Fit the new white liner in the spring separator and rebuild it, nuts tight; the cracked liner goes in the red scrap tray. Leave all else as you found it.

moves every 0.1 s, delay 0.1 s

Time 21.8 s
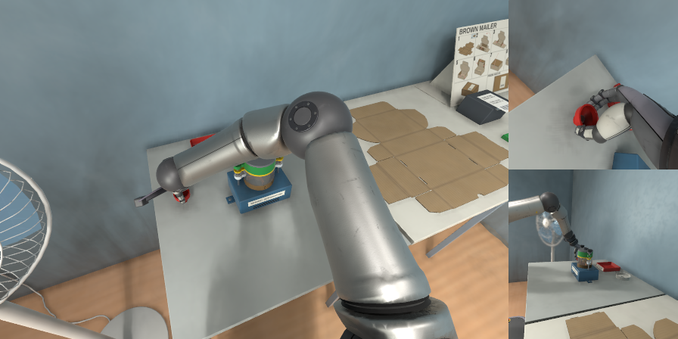C548 R450633347500600500463500593035t513513604i521561605m505562605r491536547e521548311 E478548

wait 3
Rt501515498i499493499m500492498
Rt500501500i500500501m500499500
Rt500499500i500502500m500501500
Rt500498500i500503500m500503500
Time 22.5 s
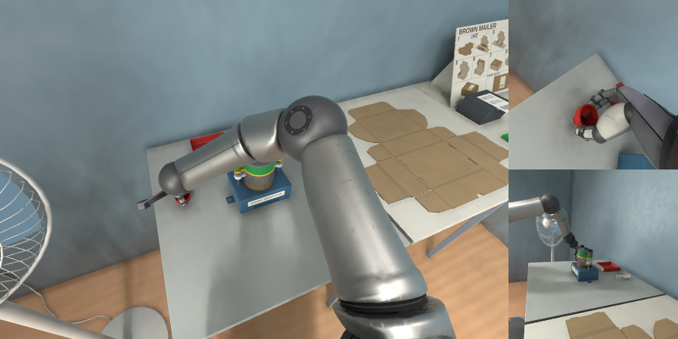C548 R450635347500600500463500593037t512512605i521561606m505562605r491536547e520550311 E478548

Rt500497500i500503500m500504500
Rt500494500i500508500m500508500r500499502
Rt500493500i500510500m500509500r500499504
Rt500495500m500506500r500499504
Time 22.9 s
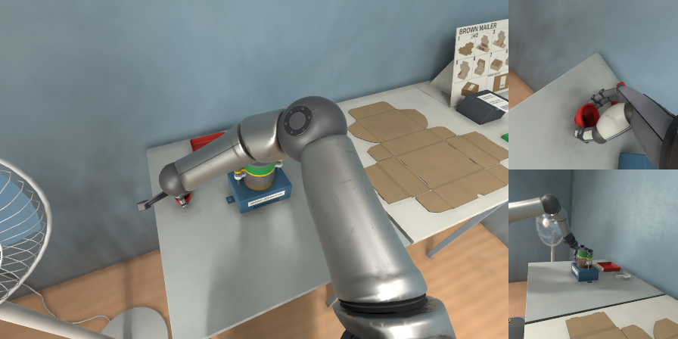C548 R450636347500600500463500593045t513509605i521566606m505567605r491536547e520550311 E478548

Rt500498500i499504500r500499505
Rr500499504
Rt500501500r500499504
hold
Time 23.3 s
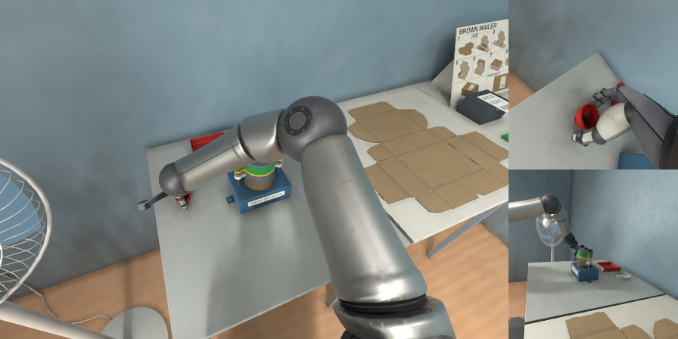C548 R450636347500600500463500593057t512504605i520574606m506573605r492535553e520550311 E478548

hold
hold
R500493499
R500483499
R500468499
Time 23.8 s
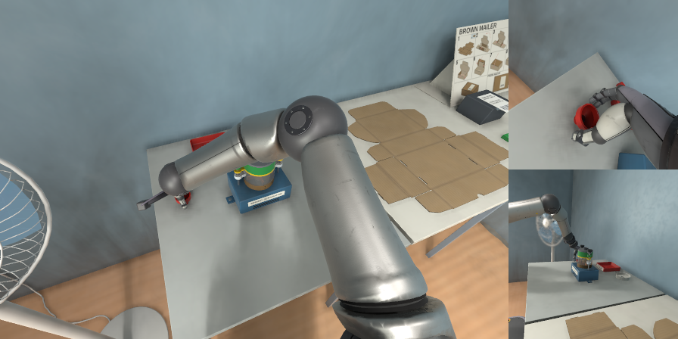C548 R450635347500600500463500593056t512505605i520574606m506573605r492534555e521550311 E478548

R502453499500503500500e512476492
R509443500500512500500e514471489
R521439501500528500500e512469486
R532443503500543500500e507469483
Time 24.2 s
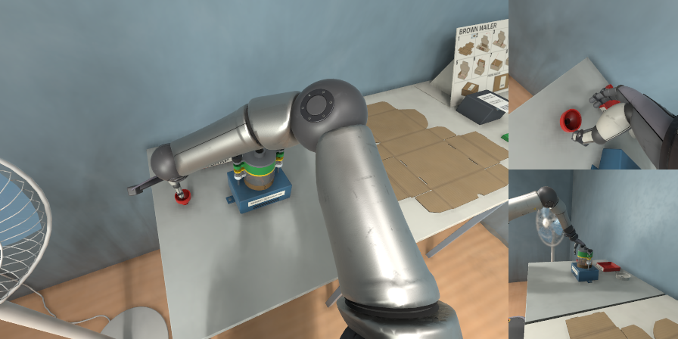C548 R452621347500600500470500595056t512505605i520574606m506573605r492534555e524543309 E478548

R540451504500555500500e501474484
R545459504500561499500e496479485
R547463504501564499500e494484488
R548464505501565499500e494489491
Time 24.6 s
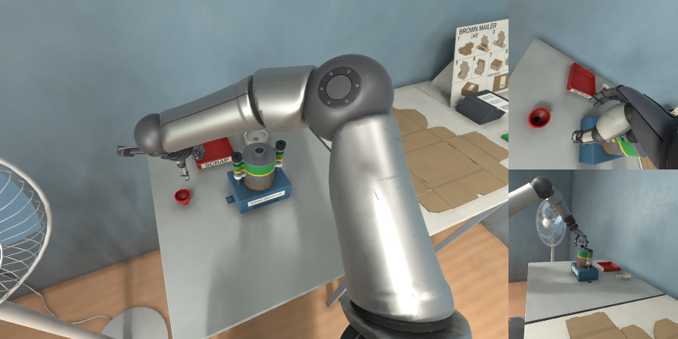C548 R464605349500600500528500596056t512505605i520574606m505573605r492534555e526534304 E478548

R549464505501565499500e495493494
R549466505500565500500e496497497
R548471504500564500500e496501499
R541483503500555499500e494502499
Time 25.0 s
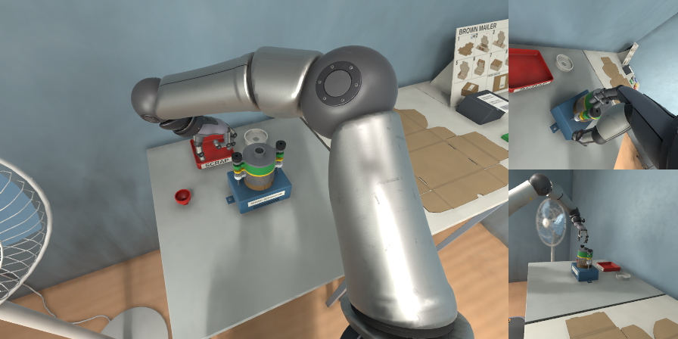C548 R480594350500600500584500554056t512505605i520574606m505573605r492534555e524531301 E478548

R530500502500541499500e493504501
R518510501500525499500
R508511500
R503506500
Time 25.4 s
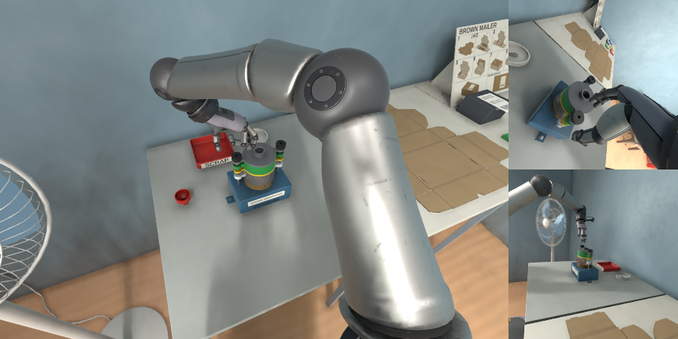C548 R490594351500600500599500512056t512505605i520574606m505573605r492534555e522532302 E478548

hold
hold
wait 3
R500502499t500508500i500494500m500492500
R500504498t500511500i500490500m500489500
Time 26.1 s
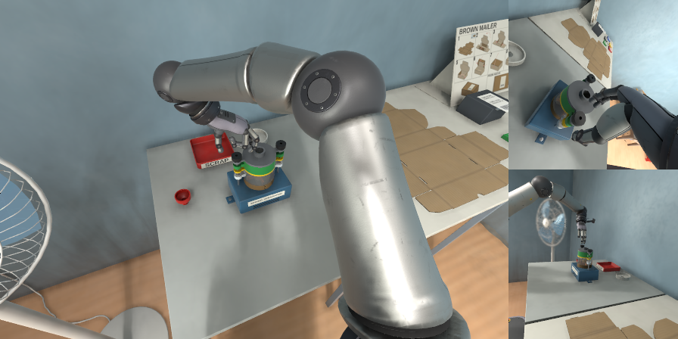C548 R490595352501600500599499511056t512505605i520574606m505573605r492534555e522532302 E478548

R500507498501501500500i500490500m500495500
R500510498t500504500i500496500m500496500
R500514498t500499500i500499500m500499500
R500516499t501506499i500496499m500494499
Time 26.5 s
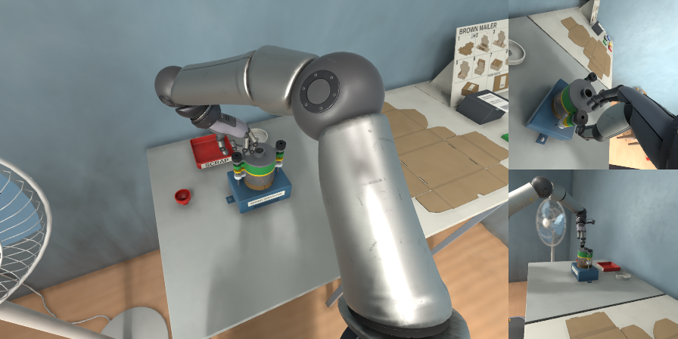C548 R490597351501600501600499510037t513515605i520564606m505565605r492534555e522533302 E478548

R500513499t500502500i500498500m500499500
Rt501510499i500494499m500495499r500500499
Rt500499500i500501500m500501500r500500501
hold
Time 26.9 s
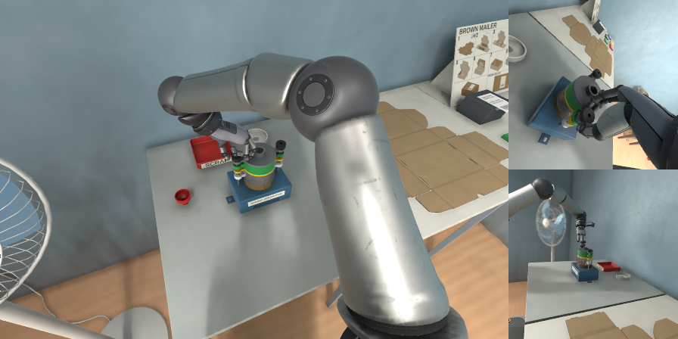C548 R490601351500600501600499510027t513520604i520560605m505560605r492534555e522534303 E478548

Rr500500501
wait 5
R500499499
hold
hold
R500498499t500505500i500495500m500495500
R500498499499500500500
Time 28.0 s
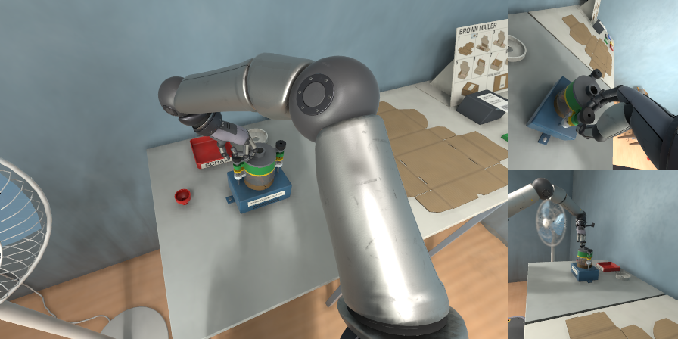C548 R491601351500600501600499510033t513517604i520562605m505562605r492534556e522534303 E478548

Rt500505500i500495500
Rt500504500i500495500m500495500
Rt500499500i500495500
Ri500495500m500495500
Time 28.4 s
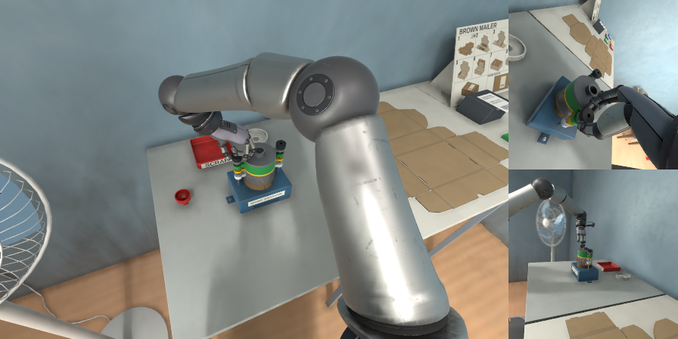C548 R491601351500600500600500510023t513521605i520556605m505556605r492534556e522534303 E478548

Rt500510498i499495499m500496499r500500499
Rt503533487i498485495m499487494r500500498
Rt507548470i496476488m498479487r500500497
Rt509550464i496473486m498476485
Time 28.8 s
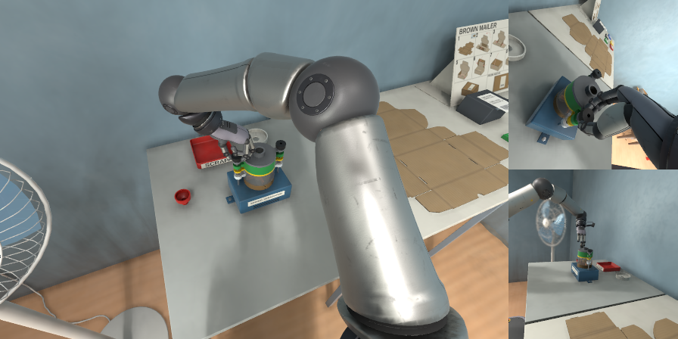C548 R491601351500600500600500510018t513523604i521554605m506554605r492534554e522534303 E478548

Rt509550464i494471485m498474484r500500498
Rt508549463r500500498
Rr500500498
Ri494472485r500500498
hold
Rt509549463r500500498
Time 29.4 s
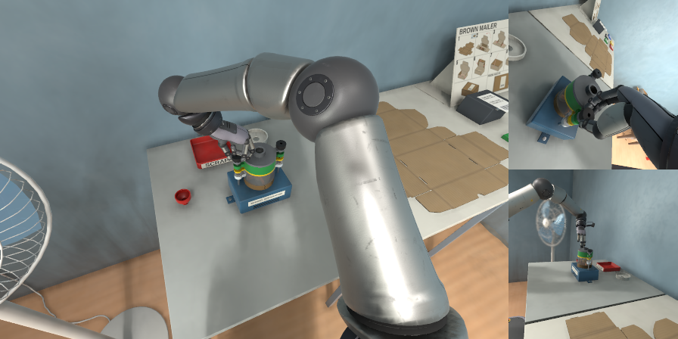C548 R491601351500600500600500510017t513524604i521553605m505553605r492534550e522534303 E478548

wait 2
R500499499500495500500r500501498
R500499499500490500500
R500499499500486500500
R500499500500486500500e510495499
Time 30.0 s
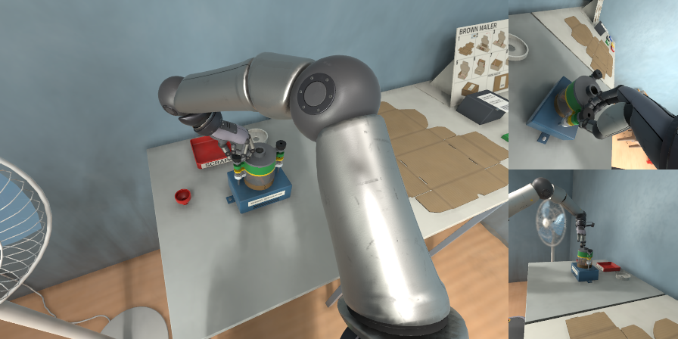C548 R491601351501600500599499514017t513524604i521553605m505553605r492535548e522533303 E478548

R500499500500489500500i495471484r500501499
hold
hold
hold
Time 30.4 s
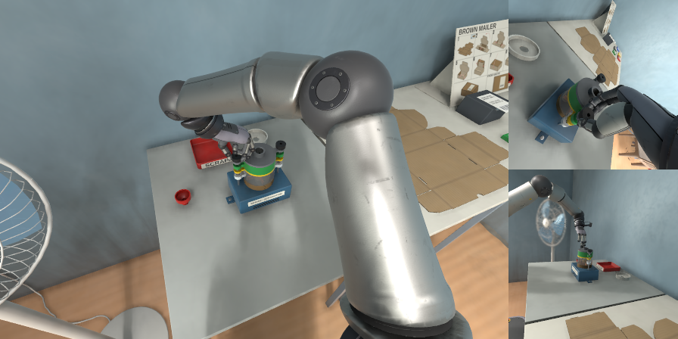C548 R491601351501600500596500526017t516524604i520554605m505552604r491536547e525532303 E478548

hold
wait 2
R499499500500495500500
R499499500500491500500t504549463m499476486
R499499500500491500500
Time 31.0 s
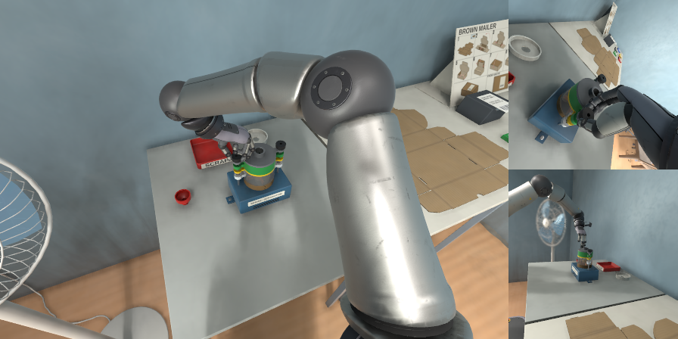C548 R491601351501600500596500528016t516524604i520554605m504552604r492536547e525532303 E478548

hold
hold
R499499501
hold
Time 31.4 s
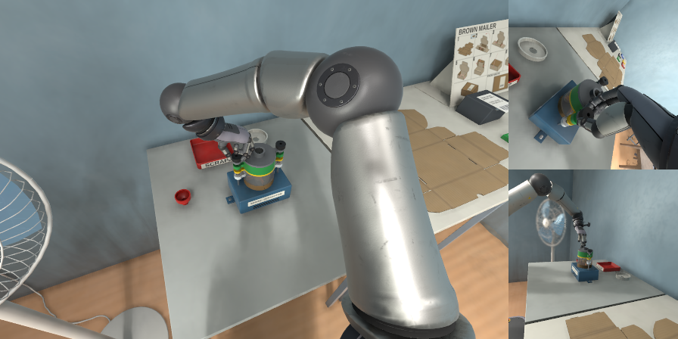C548 R490601351501600499594500535016t518524604i519554605m504551605r492536547e526531302 E478548

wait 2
R499499501500495501500t502549464i496470484
R499499501500491501500
R499499501500491501500
hold
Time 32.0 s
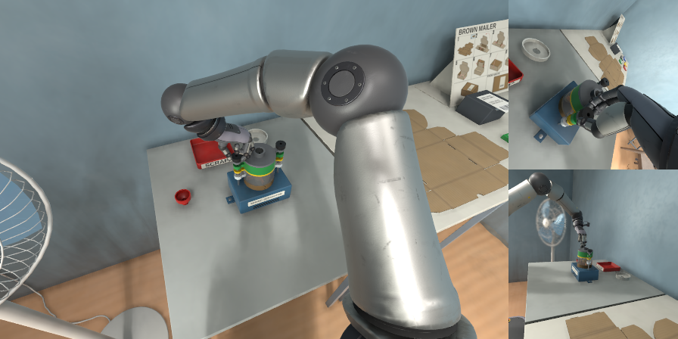C548 R491601351500600499591500541016t519524604i520554605m504551604r492536547e527531302 E478548

R498499501501497500500t500549464m499478486
hold
hold
hold
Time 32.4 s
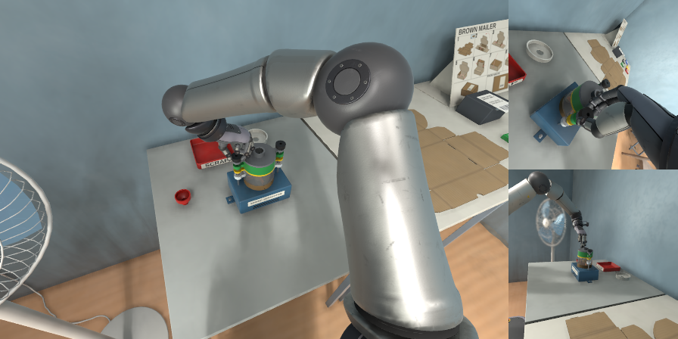C548 R491601351500600500590500543016t519524604i520554605m504551604r492536547e527530302 E478548

Rt498549464
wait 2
R498499502500494500500
R498499502500490500500
R498499501500490500500
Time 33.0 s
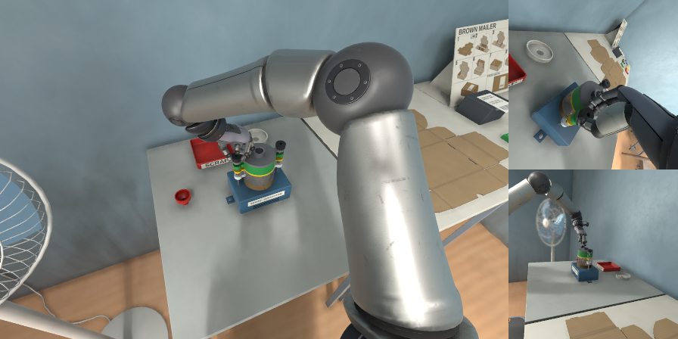C548 R491601351500600500590500543016t518524604i520554605m504551604r492536547e527530302 E478548

hold
hold
hold
hold
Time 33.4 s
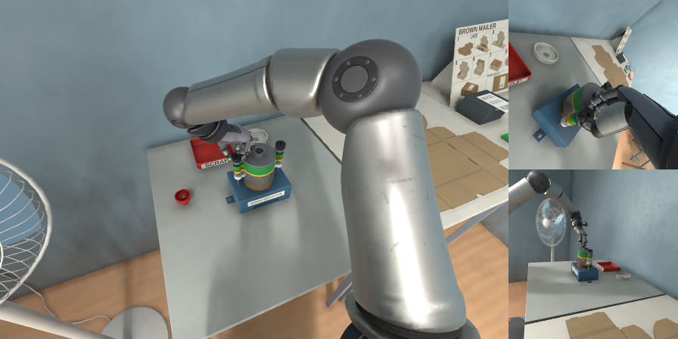C548 R491601351500600500587500550016t518524604i520554605m504551604r492536547e529529301 E478548

hold
hold
R498499502500496500500
R498499502500493500500
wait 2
